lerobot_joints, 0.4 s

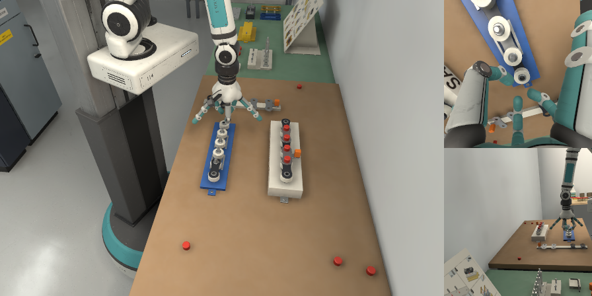R joints -23 25 144 1 11 -104, 337 119 921, -1 0 -100, -59 80 0, 34, tips 0 -25 133, 113 -37 129, 15 20 133, -15 20 133, -113 -36 129. Torso joints 793. Base. Camera 805 -648 1620, -39 61 -69, 85 53 0
{"j1.pos": -22.9, "j2.pos": 25.3, "j3.pos": 143.6, "j4.pos": 0.6, "j5.pos": 11.4, "j6.pos": -104.1, "grip.pos": 21, "thumb_x.pos": 0.0, "thumb_y.pos": -24.7, "thumb_z.pos": 133.0, "index_x.pos": 112.6, "index_y.pos": -36.5, "index_z.pos": 129.2, "middle_x.pos": 14.7, "middle_y.pos": 20.0, "middle_z.pos": 132.9, "ring_x.pos": -14.7, "ring_y.pos": 20.0, "ring_z.pos": 132.7, "little_x.pos": -112.6, "little_y.pos": -36.4, "little_z.pos": 129.2, "t1.pos": 793.1, "forward.pos": 0.0, "left.pos": 0.0, "turn_left.pos": 0.0}

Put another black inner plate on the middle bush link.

{"j1.pos": -30.5, "j2.pos": 25.5, "j3.pos": 143.6, "j4.pos": 1.5, "j5.pos": 11.0, "j6.pos": -114.8, "grip.pos": 21, "thumb_x.pos": 0.0, "thumb_y.pos": -24.4, "thumb_z.pos": 133.0, "index_x.pos": 112.3, "index_y.pos": -36.0, "index_z.pos": 129.8, "middle_x.pos": 14.3, "middle_y.pos": 19.2, "middle_z.pos": 132.8, "ring_x.pos": -14.8, "ring_y.pos": 19.9, "ring_z.pos": 132.7, "little_x.pos": -112.2, "little_y.pos": -36.5, "little_z.pos": 129.3, "t1.pos": 793.1, "forward.pos": 0.0, "left.pos": 0.0, "turn_left.pos": 0.0}
